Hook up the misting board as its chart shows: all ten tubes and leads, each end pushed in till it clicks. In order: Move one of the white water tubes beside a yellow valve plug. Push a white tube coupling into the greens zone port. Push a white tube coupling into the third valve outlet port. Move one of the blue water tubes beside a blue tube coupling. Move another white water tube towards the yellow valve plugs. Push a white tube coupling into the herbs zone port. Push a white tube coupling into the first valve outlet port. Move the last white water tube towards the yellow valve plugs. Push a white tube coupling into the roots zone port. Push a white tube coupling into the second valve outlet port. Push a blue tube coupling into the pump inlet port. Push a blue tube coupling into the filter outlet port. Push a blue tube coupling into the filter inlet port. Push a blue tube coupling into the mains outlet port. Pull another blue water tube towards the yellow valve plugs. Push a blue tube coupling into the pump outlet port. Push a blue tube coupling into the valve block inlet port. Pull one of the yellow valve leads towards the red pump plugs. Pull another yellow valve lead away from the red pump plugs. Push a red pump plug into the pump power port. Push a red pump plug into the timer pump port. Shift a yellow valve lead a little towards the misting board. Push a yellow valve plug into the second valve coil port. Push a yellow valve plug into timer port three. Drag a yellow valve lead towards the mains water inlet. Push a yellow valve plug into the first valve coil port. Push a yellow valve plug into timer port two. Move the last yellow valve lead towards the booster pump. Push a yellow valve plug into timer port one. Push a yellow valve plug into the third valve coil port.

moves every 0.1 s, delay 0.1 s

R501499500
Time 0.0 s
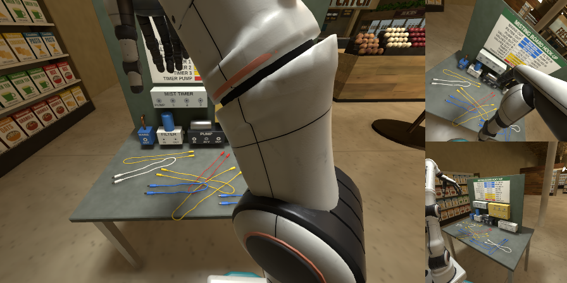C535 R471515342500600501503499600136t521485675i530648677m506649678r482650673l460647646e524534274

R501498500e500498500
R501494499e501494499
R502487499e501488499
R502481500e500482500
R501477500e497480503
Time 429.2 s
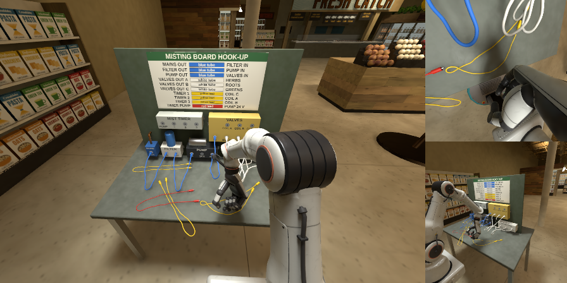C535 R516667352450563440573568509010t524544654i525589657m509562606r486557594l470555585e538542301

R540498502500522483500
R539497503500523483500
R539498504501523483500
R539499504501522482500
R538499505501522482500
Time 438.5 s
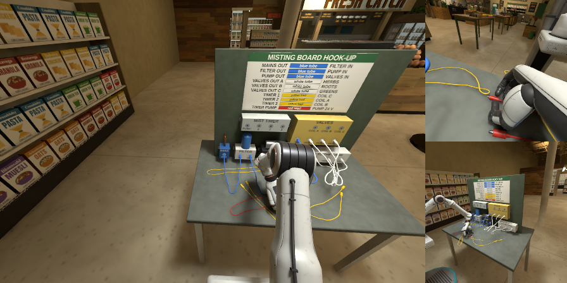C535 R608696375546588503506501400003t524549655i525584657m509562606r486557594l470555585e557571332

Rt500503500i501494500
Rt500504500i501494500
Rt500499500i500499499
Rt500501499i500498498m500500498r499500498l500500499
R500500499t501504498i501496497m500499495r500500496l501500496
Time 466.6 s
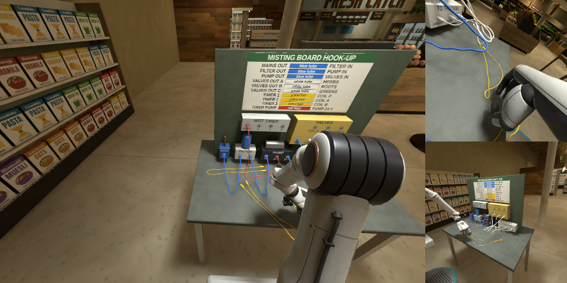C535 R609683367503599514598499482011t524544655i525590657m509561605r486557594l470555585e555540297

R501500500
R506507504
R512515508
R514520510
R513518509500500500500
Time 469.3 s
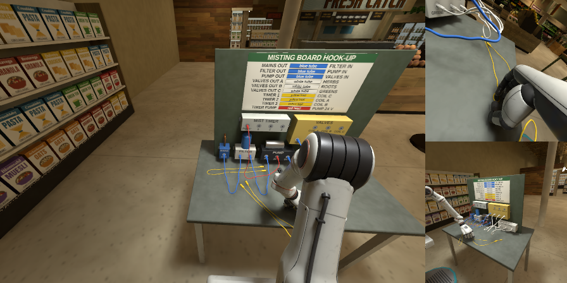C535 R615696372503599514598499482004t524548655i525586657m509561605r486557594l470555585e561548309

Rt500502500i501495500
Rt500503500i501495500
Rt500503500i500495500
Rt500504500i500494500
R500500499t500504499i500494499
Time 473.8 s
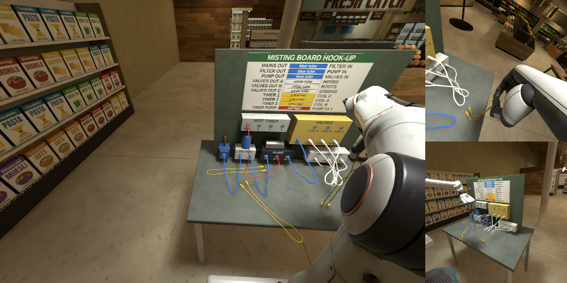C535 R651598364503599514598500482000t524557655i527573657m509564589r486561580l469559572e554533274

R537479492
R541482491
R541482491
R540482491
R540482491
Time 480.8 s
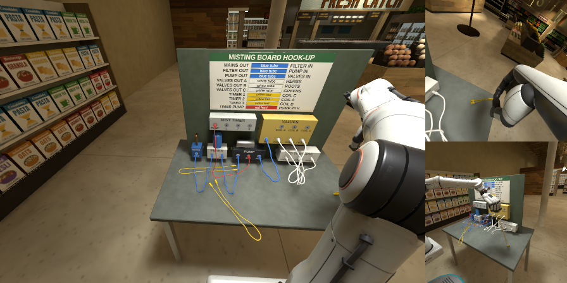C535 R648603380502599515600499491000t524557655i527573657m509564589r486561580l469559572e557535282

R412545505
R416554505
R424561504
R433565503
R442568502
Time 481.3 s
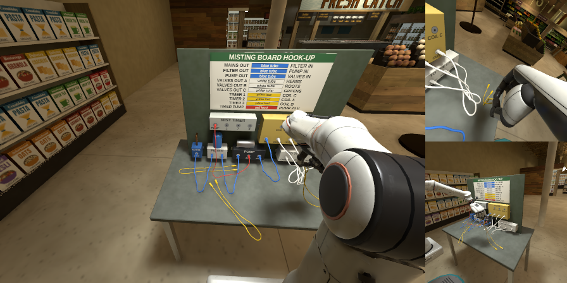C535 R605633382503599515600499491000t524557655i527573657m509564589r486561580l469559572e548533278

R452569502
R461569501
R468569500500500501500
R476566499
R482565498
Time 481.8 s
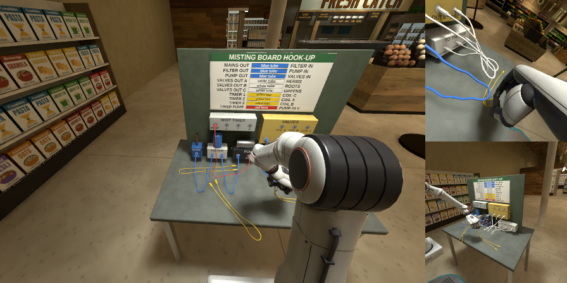C535 R585670383502599514600499491000t524557655i527573657m509564589r486561580l469559572e545539296

R489557498
R494548497
R497536498
R499529498
R500518499
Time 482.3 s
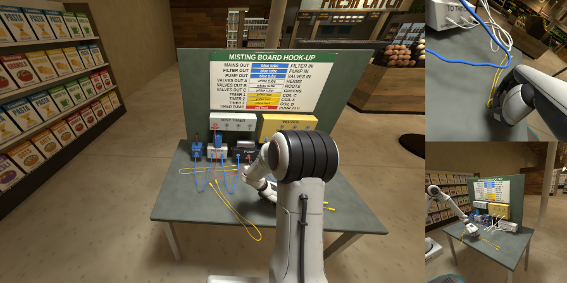C535 R581695382501599514600500491000t524557655i527573657m509564589r486561580l469559572e545548311

R500507499
hold
hold
hold
hold
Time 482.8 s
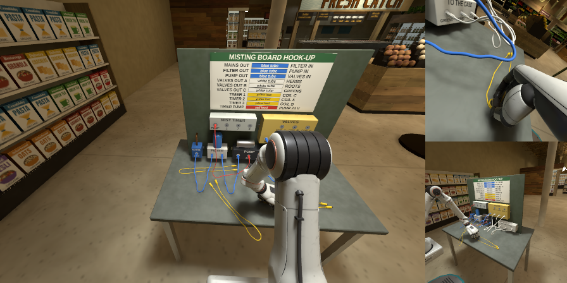C535 R581696382501599514600500491000t524557655i527573657m509564589r486561580l469559572e545549313

R500499500t504523486i505479485
R499499500t502511494i502491493m500500503r500499502l501499502
R498499500t500489502i498514502m500499506r500498505l501497508
Rt498474505i496524504m500499514r500497511l501498508
Rt498471505i496528505m500499508r500498506l500499505
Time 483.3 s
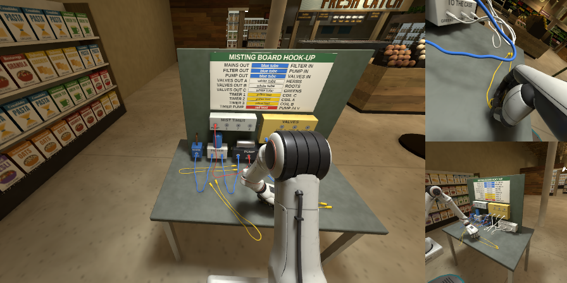C535 R580696382501599514600500491006t523547657i525586659m509562597r486558586l469557579e545549313

R501499499t497478503i498519502r500500503l500500502
R500500499t497485502i498512501m500500505r500500503l500500502
R500500499t498490502i499507501l500500502
R500500499i499504501r500500503l501500502
R500499498t499496501r500499502
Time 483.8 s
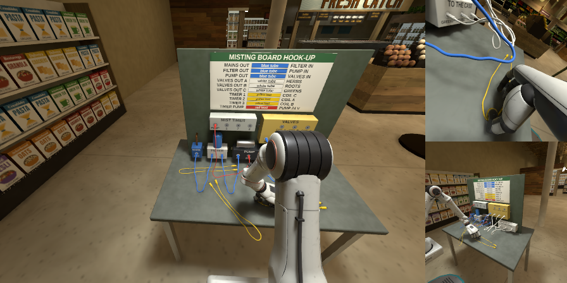C535 R580695382501599514600500491038t520525659i522608662m509562606r486558592l469557583e545548312

R500498499t501498500i500499500l501499501
R500497499t502500501i501497500l500499501
R500495499t502503501i500496500l500499501
R500494499t501505500
R500492500
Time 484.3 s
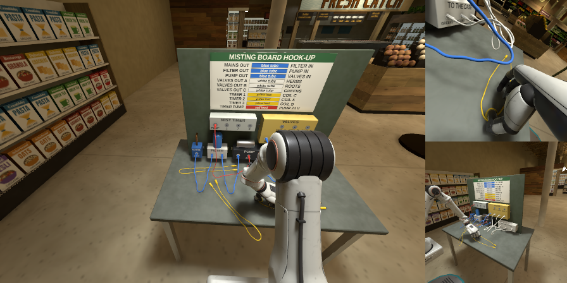C535 R580694382501599514600500491036t522526661i522604662m509562606r486557594l470555584e545547311

R500490500t500503499
R501484499
R501481498
R500486499
hold
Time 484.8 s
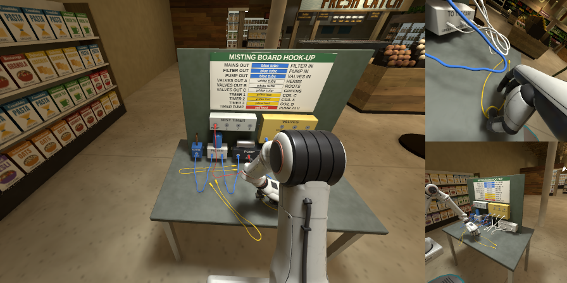C535 R580686382501599514600500491032t522529660i522604662m509562606r486557594l470555584e544544306

hold
hold
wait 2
R501499499
R502500499
hold
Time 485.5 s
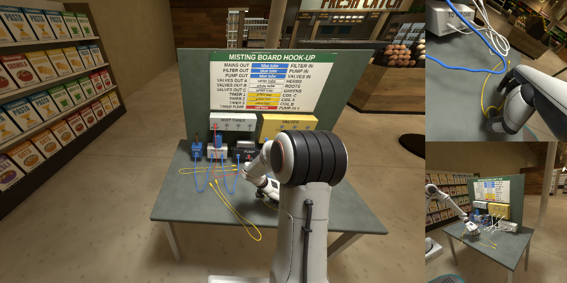C535 R581686382501599514600500491032t522529660i522604662m509562606r486557594l470555584e545544306

hold
hold
R504497499t500495509i499506510
R508495499t500492515i499510516
R510493499t498493513
R509492499t503497507
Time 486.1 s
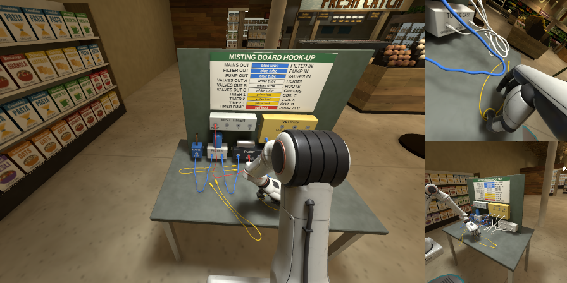C535 R583685382501599514600500491045t522522672i521614676m509562606r486557594l470555584e546544305

R509491498t503500502
R509488498t503499501
R510483498
R511478497t497498500
R513472495
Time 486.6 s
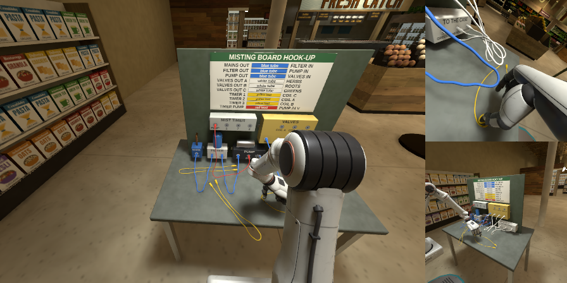C535 R588679381501599514600500491047t524520677i521614678m509562606r486557594l470555584e547540299

R514467494
R514465492
R514467492
R509481495
R503494498
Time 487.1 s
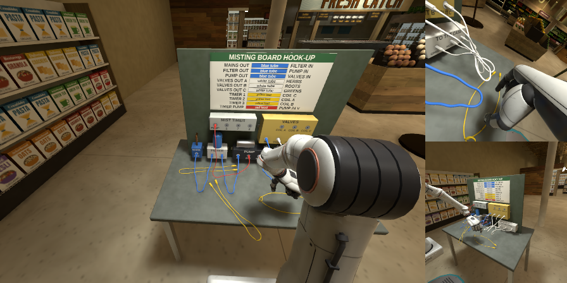C535 R595662378501599515600500491048t521519676i521614678m509562606r486557594l470555584e548535287

hold
hold
hold
hold
R505501498501502500500t500504496i500493490
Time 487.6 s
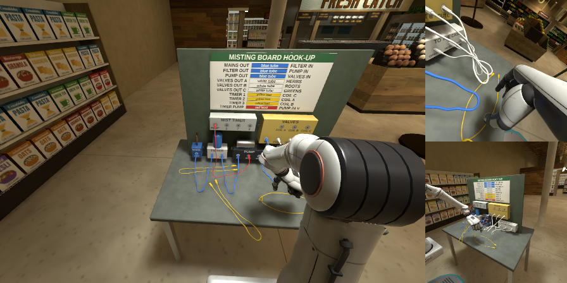C535 R595661378501599514600500491048t521519676i521614678m509562606r486557594l470555584e548536287

R512504497502505499500t501509488i502488480
R523509493504510497500t502512479i502489481
R533513490507516496500t500505488i502491490
R539516489509520496500t501503491i501496497
R542518489509521495500t501507497i501496500
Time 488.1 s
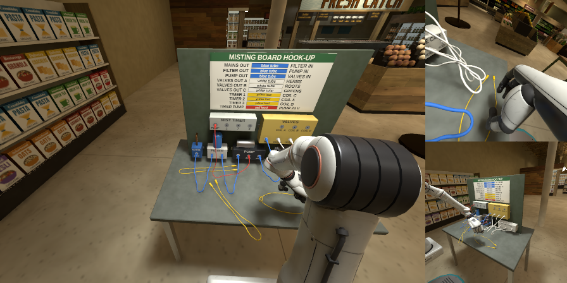C535 R610667375509597523595498469027t523531657i524597656m509562606r486557594l470555584e552538292

R544520489508522495500t500502500i500498500m500500499
R544522489508522495500t500507499i501491497m500500497r500501497l501501498
R544523490508522494500t500500499i500498500m499500500r500501500l501500500
R543524491508521494500r500500501
R536523494507518495500t501500499i500501501m500500502
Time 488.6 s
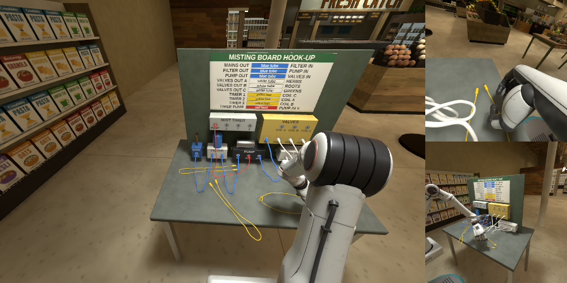C535 R634679371527591530575499434020t523536655i524593656m509562605r486557593l470555584e562547306

R529522496506515496500t501509497i501492497m500500498r500500498l500500498
R521519499504511496500t501503500i499500500m500500501r499500500l500500501
R513515501502506497500t500501501i499503501m500500501r500500501l500500501
R506507501
hold
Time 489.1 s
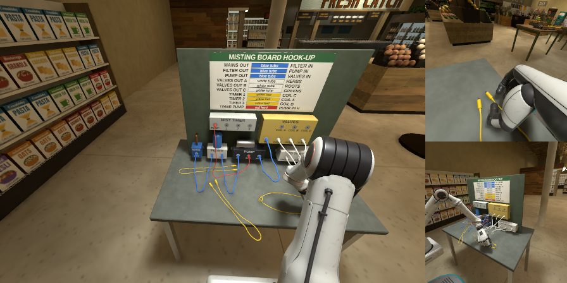C535 R645688371537588530563500422016t524540655i524593656m509562606r486557594l470555585e569555314

R500499499501500500500
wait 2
R499499499
hold
R499499499
R498499499
hold
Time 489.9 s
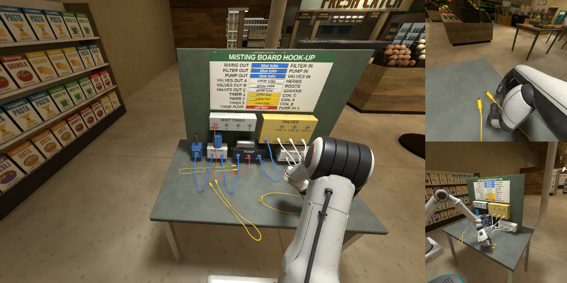C535 R645688371537588531563501422016t524540655i524593656m509562606r486557594l470555585e569555314

hold
hold
R516506499500502500500
R530513500499504500500
R523516499
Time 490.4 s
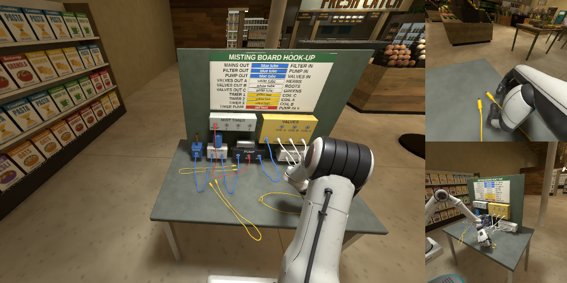C535 R650690371537588529561500421016t524540655i524593656m509562606r486557594l470555585e573559317

R507512499
R500509499
R499507499
R499504499
hold
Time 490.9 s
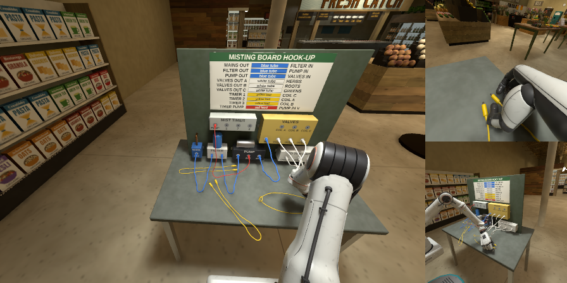C535 R653696371538588528560500420016t524540655i524593656m509562606r486557594l470555585e575562319

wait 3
Rt500505500i500495500
hold
Rt500504500i501495500
Rt500502500i501495500
Ri501495500
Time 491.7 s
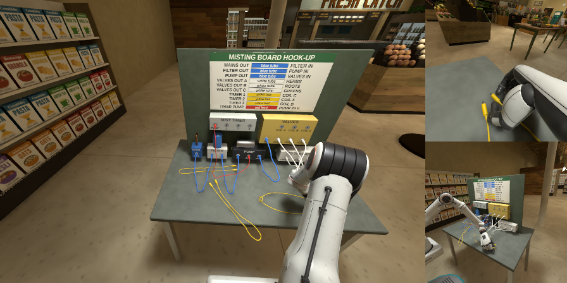C535 R653696371538588528560500420008t524545655i525588657m509562605r486557594l470555585e575562319

Rt500502500i500495500
Rt500503500i500495500
Rt500504500i500495500
Rt500504500i501495500
Rt500500499i501494500
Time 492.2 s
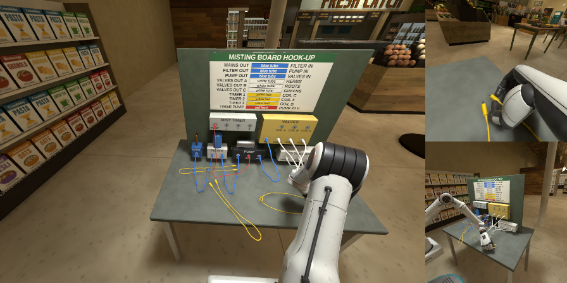C535 R653696371538588528560500420001t524549655i526581657m509562605r486557594l470555585e575562319

R500500499t500500499i500498499m500500499r500500499l500500499
R500501499t500503498i500498497m500500496r500500496l501500497
Rt501504498m500499495l501501496
R499501499t501505499i501497499m500500495r500500496l501501496
Rm500500495r500500496l501501496
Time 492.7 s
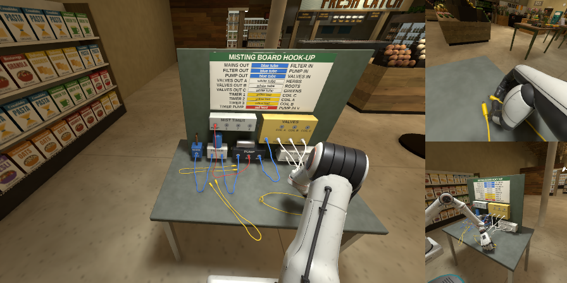C535 R653697371538588528560500420000t524550654i526579656m509561601r486557590l470556581e575563319

Ri500496499m500500496r500500496
Rm500500496r499501496l500501497
Rm500500496r499501496l500501497
Ri501496498m500500496r500501496l500501497
Rm500500496r500501496l500501497
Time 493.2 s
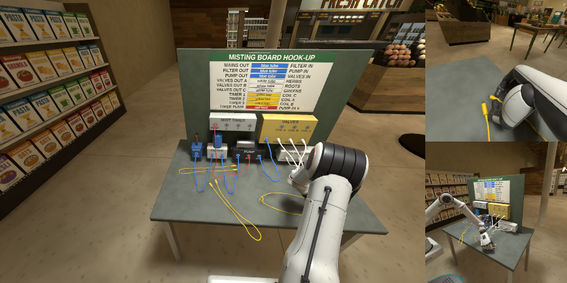C535 R653697371538588528560500420000t525551654i526579656m509562594r486558584l470558576e575563319

hold
Rm500502498r499502498l500501498
hold
R500499499t501509496i502491495m500501501r500502501l501500501
R500498499t502517492i503484491m500500502r500501502l501499502
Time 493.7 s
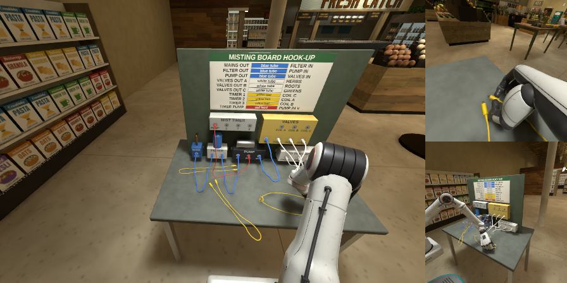C535 R653697371538588528560500420000t525551654i527578656m509563590r486560580l469559573e575563319

R500494499t503522489i504479487m500500501r500501501l500500501
R500489500m500500499r499501499l500500499
R498475501500498500500t504521490i504480488m500501498r499501498
R494458503500496500500t503517492i503484490m500501497r500501497l500501498
R489446506499493501500t503512495i502487493m500501497r500501497l500501498
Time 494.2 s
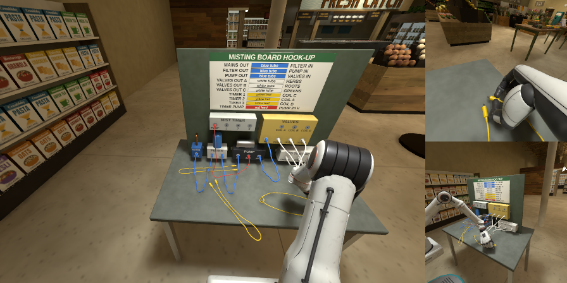C535 R652686371537588530563500422000t524552654i528578657m509564589r485561580l469559572e572556314

R486445509498490501500t503513494i501486492
R485446512498487501500t504516492i500484490m500499500l501500500
R484447516498486501500t504518491i503482489m500500501r500500501
R483449520498486501500t503520489i500480487m500500501
R483451524498486502500t504523487i501478485
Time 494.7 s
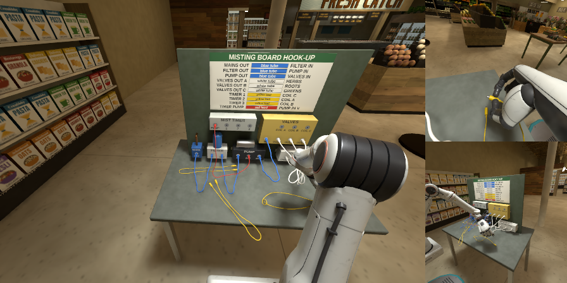C535 R643657379528590534579498439000t524552654i528578657m509564588r486561579l469560572e561542299

R483454528498485502500i503478486
R483456533498485501500i504479486
R484459537499485501500
R485463540499486501500
R485466543499486501500
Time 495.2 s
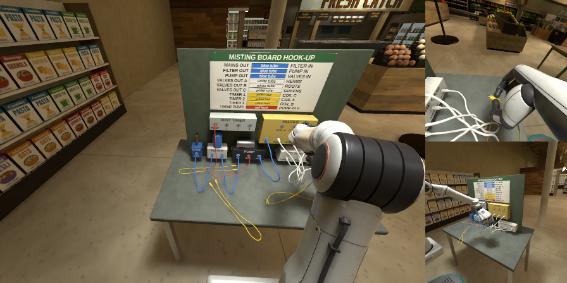C535 R634634398517592536593498462000t524552654i527578657m509564588r486561579l469560572e556539294

R486469546499486502500
R487472547499486502500
R488475549499486501500
R490479548499487501500
R492483544500489501500
